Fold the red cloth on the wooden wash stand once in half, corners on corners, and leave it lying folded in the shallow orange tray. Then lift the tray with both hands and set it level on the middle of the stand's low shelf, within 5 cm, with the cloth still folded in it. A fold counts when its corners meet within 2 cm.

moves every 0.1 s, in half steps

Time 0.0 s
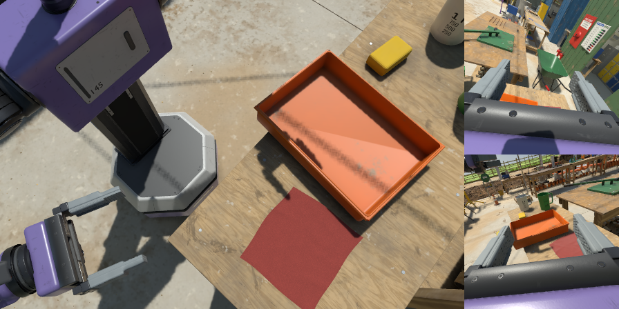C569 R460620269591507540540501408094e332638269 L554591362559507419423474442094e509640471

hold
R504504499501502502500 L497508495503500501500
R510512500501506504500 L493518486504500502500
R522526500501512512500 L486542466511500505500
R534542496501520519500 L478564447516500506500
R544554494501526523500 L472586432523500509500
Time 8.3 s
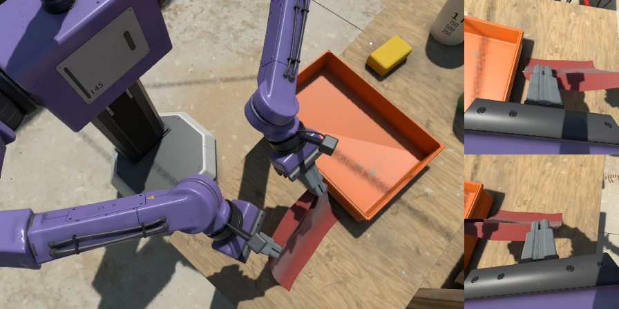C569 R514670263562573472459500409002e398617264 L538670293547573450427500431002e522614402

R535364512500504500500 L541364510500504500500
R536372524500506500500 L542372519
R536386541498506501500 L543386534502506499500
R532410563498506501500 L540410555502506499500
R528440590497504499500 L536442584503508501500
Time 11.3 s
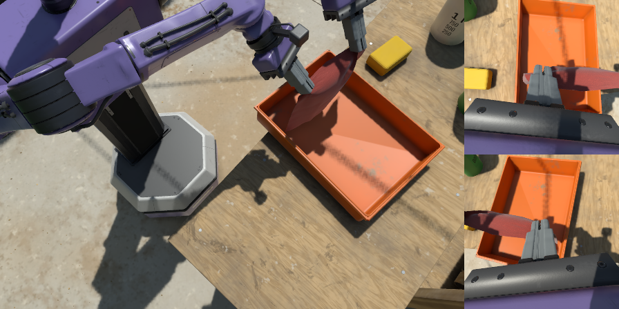C569 R533653342560572466451500413002e433602311 L562653366534576446416500446002e511639468

hold
hold
hold
hold
hold
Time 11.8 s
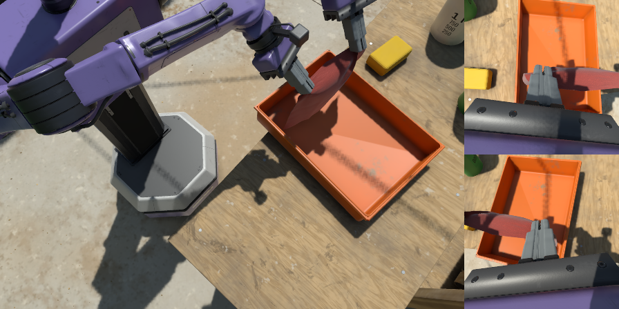C569 R533653342560572466451500413002e433602311 L562653366534576446416500446002e511639468

hold
hold
hold
hold
hold
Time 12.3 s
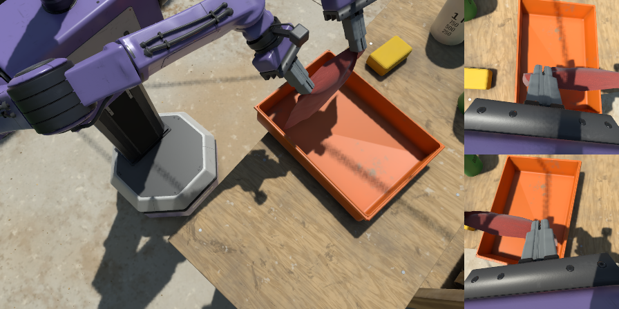C569 R533653342560572466451500413002e433602311 L562653366534576446416500446002e511639468

hold
hold
hold
hold
hold
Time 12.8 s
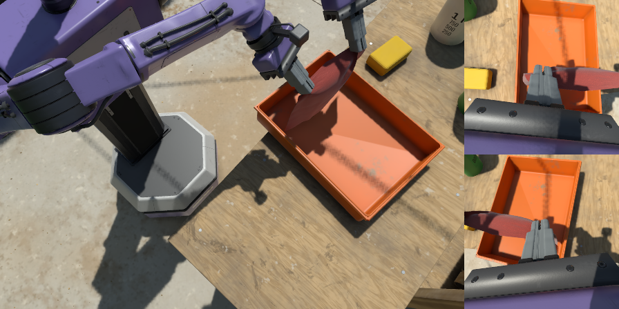C569 R533653342560572466451500413002e433602311 L562653366534576446416500446002e511639468

hold
hold
hold
hold
hold
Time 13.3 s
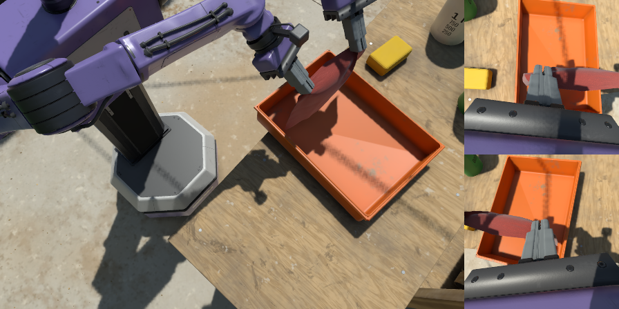C569 R533653342560572466451500413002e433602311 L562653366534576446416500446002e511639468

hold
hold
R501508497 L502508499
R502520496 L503518498
R507536493 L510536493
R514550488 L516550489
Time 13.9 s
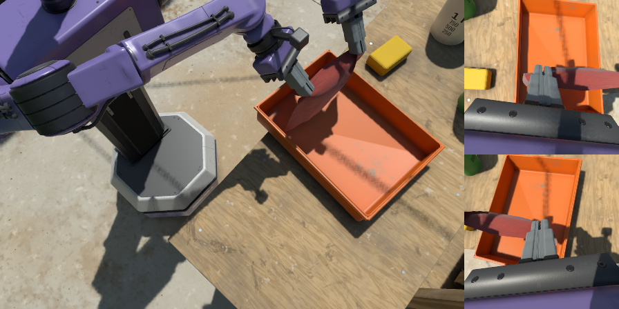C569 R534655341560572466451500413002e434604311 L563655366534577446416500446002e511639468

R521556478 L524556479
R529558468499500498500 L530558470
R533554460498500497500 L534554462499500498500
R536554453 L537554455
R538552452498500497500 L539550454498500497500
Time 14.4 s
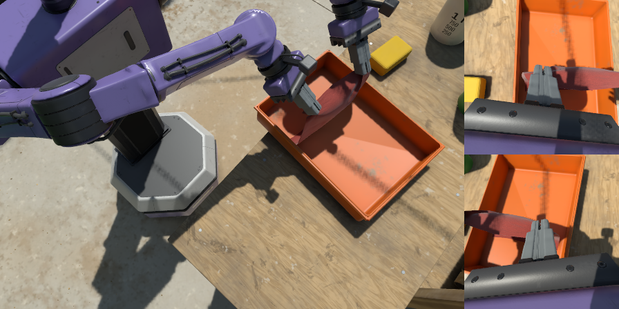C569 R540667335561571465451500413002e437611309 L569667360534576445416499446002e514636464

R536552453498500497500 L539552454
R537552455497500495500 L538552457
R535554456 L537554458499500498500
R535554456497500495500 L537554458
R534556457 L535554456496500498500
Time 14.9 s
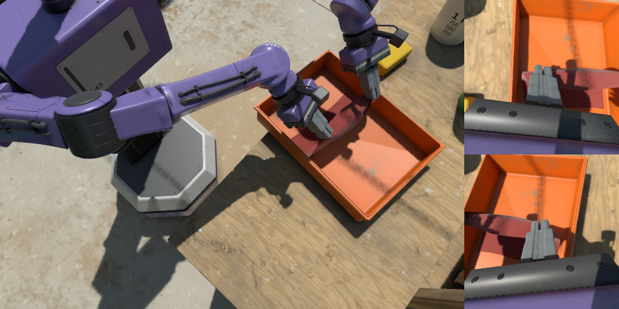C569 R548678326563569464451500413002e441620308 L577678350535576445416500446002e519631455

R534554457498500497500 L534554457e525500451
R530550460498500497500 L532552461
R524540469498500497500 L526542470
R515530480 L516530481
R497522502503500505500 L497520502504500502500
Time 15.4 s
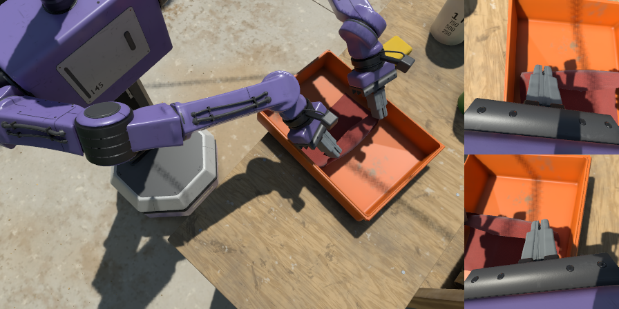C569 R554687319564567464451500413002e443629308 L583688343535575444416500446002e524631446

R477516523506500513500 L478514525511500505500
R464514539511500519500 L463514542515500507500
R459514546512500521500 L460512547516500509500
R460514547513500523500 L459514550516500509500
R461514546510500522500 L461514546514500510500
